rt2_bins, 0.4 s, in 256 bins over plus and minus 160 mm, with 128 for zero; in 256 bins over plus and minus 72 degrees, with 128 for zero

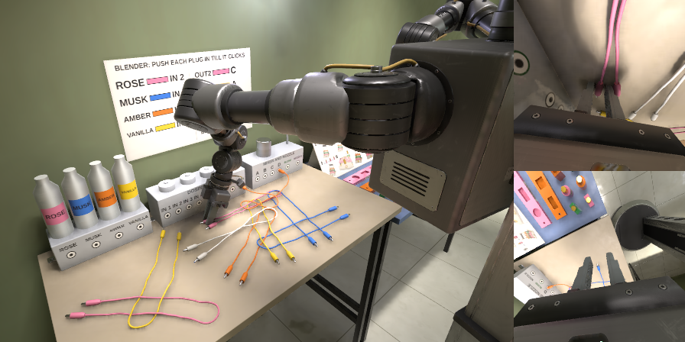R 374 -169 249, 0 0 -100, -100 -2 0, 26. L 545 406 15, 1 38 -92, -100 2 0, 21. Camera -246 603 590, 81 -38 -45, -44 -90 -2

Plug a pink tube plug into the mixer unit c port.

0 128 128 128 128 128 128 194 128 128 128 129 128 128 255
